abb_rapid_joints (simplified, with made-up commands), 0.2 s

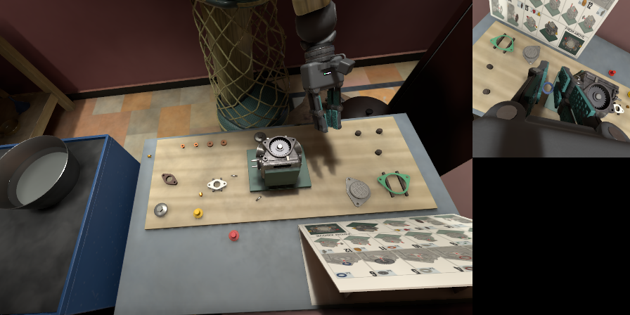R joints 142 27 -5 126 35 39 149, 688 -466 198, 56 -38 -74, -56 -83 0, 21. Torso joints 743. Camera 785 -843 670, -39 29 -87, 74 67 -10
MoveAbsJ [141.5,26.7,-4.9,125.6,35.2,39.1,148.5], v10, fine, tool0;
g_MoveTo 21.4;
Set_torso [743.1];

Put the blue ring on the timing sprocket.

MoveAbsJ [143.8,28.4,-9.1,126.7,37.2,42.4,150.9], v300, fine, tool0;
g_MoveTo 15.7;
